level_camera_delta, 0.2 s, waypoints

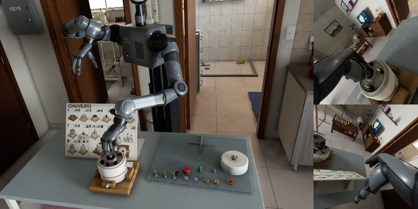R -410 426 1218, 0 100 0, -67 0 -74, 96, tips 17 -13 122, 29 106 123, 6 107 125, -18 107 121. L -275 712 878, -6 99 -16, 59 16 79, 0, tips 17 -41 123, 24 -57 125, 6 -54 124, -13 -42 57. Camera 1717, -4 48 88, 100 8 0

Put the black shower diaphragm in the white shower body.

R500500500 L499503497509500500500t502485494i499509497m500505497r500501500
